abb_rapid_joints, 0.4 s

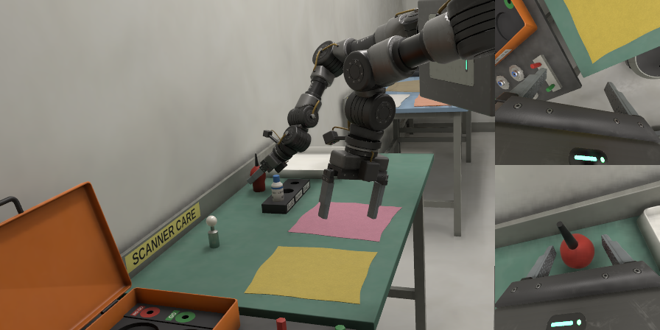R joints 69 61 -119 92 -5 -52 -50, 562 -556 53, 65 -42 -64, -54 -84 0, 87. L joints 104 45 -116 115 -65 -12 83, 526 310 211, 26 0 -97, -93 -26 -25, 110. Torso joints 865. Base. Camera 874 1342 625, -14 -95 -27, -98 18 -10
T_ROB_R: MoveAbsJ [68.5,61.3,-118.9,91.8,-5.3,-52.0,-50.1], vmax, fine, tool0;
T_ROB_R: g_MoveTo 87.1;
T_ROB_L: MoveAbsJ [103.5,44.8,-116.4,114.8,-65.1,-12.2,82.8], vmax, fine, tool0;
T_ROB_L: g_MoveTo 110.0;
Set_torso [865.3];
Set_base [0.0,0.0,0.0];

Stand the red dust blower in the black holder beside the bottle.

T_ROB_R: MoveAbsJ [68.5,61.2,-118.8,91.7,-5.4,-52.0,-50.0], vmax, fine, tool0;
T_ROB_R: g_MoveTo 42.4;
T_ROB_L: MoveAbsJ [103.5,44.8,-116.4,114.7,-65.1,-12.2,82.8], vmax, fine, tool0;
Set_base [-0.1,0.0,0.0];
